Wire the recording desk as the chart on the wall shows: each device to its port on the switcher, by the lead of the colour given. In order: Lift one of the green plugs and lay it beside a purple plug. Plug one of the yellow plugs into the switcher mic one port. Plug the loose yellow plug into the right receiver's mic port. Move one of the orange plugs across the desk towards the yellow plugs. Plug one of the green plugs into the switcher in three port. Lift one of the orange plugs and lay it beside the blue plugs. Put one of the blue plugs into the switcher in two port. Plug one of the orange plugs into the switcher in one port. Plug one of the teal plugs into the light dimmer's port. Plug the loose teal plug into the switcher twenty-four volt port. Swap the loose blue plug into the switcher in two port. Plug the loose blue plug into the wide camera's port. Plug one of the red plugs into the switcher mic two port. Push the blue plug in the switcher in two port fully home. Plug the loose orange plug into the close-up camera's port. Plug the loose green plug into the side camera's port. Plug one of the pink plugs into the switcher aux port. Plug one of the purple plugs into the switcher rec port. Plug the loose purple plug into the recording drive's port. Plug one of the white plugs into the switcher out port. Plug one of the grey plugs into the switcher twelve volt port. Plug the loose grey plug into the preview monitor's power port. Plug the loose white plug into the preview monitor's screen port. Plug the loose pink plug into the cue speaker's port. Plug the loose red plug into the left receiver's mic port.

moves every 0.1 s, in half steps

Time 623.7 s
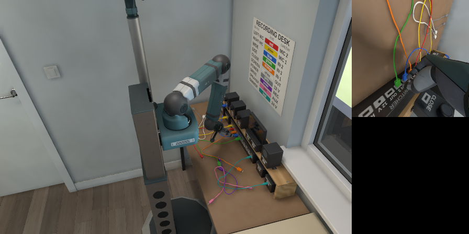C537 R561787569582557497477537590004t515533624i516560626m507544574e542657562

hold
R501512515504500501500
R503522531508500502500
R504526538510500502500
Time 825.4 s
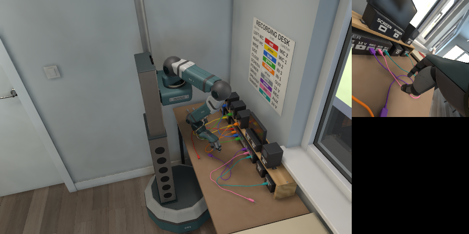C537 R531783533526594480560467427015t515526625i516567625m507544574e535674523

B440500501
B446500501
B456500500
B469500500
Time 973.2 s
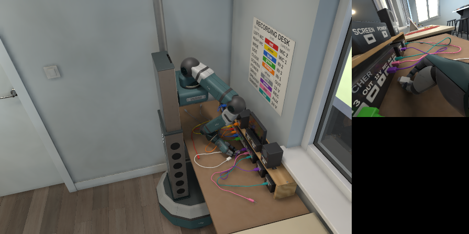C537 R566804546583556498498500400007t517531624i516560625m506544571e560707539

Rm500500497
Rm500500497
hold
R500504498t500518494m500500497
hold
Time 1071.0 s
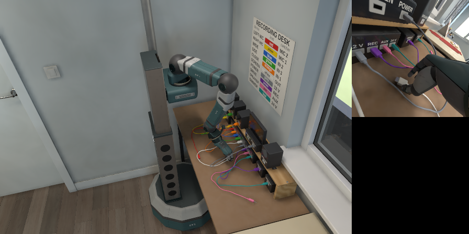C537 R552801532518598510548500412016t515525625i515568625m507544574e547667528

R507518504
R503514503
R501508502
hold
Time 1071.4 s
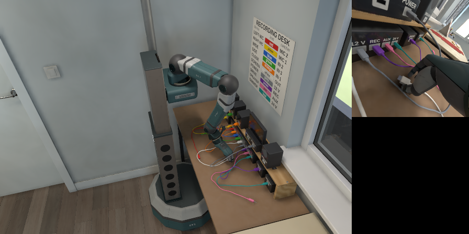C537 R553803533518598510549500413015t515526624i515568625m507544574e547669529

R500504500t500505500i500496500
hold
Ri500496500
Rt500506500i500496500
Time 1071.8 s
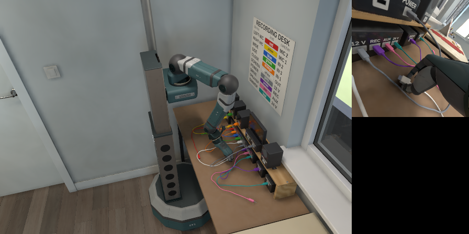C537 R552803533518598511549500413012t515528625i515564625m507544574e547669529

Ri500496500
Rt500507499i500495500
Rt500509499i500495500
Rt500505499i500499500
Rt501509498i501495499m500500499
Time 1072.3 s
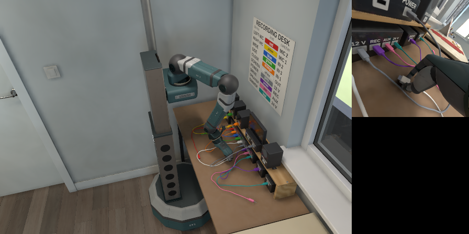C537 R552803533518598511548501413009t515529626i515561626m507544574e547669529

Rt500511497i501493498m500500497
hold
Rm500500497
Rm500500497
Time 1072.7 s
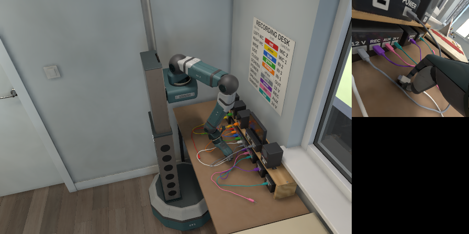C537 R552803533518598511548501413008t515530625i515561626m507544571e547669529

Rm500500497
hold
R500506498501506496500m500500497
R499506498505516489500
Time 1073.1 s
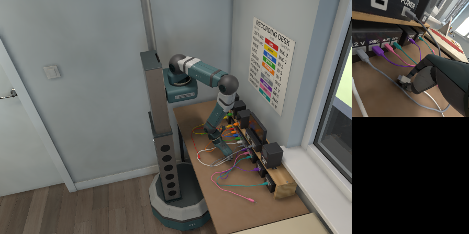C537 R552803533520597511546501411008t515530625i515561626m507544567e547669529

R499506496507524481500
R499508494507528479500
R498510493508528477500t503509498
R498510493506528477500
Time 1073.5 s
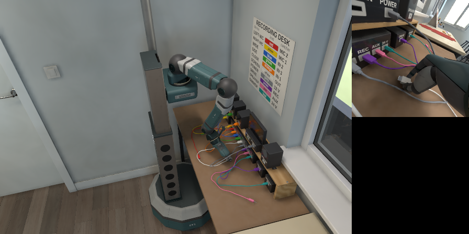C537 R552803533534593512530501405007t513531625i515561626m507544566e546673528

R498510493504526474500
R497512495505526472500
R495512495503524472500t500509498
R495512495503524470500
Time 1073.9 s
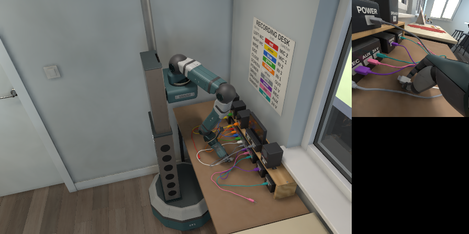C537 R552803532555583506511500401007t516531625i515561626m507544566e544681528

R495512495501522469500
R495512497500522467500
R495512495500520467500
R495512495500518467500
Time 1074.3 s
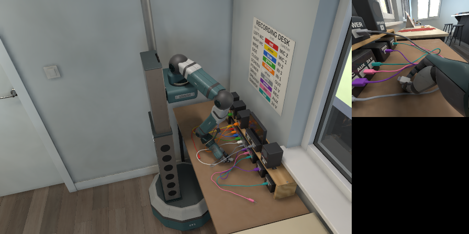C537 R552803531573568497496500400007t516530625i516560626m507544566e542691529

R497512495498512475500
R497508497499506487500
hold
hold
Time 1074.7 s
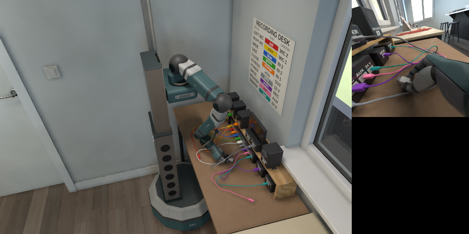C537 R552804531579561494492500400007t517530625i516560626m507544566e540697530

hold
Rt499512497i501493498
Rt499518495i502488496
Rt500523492i503482493m500500499
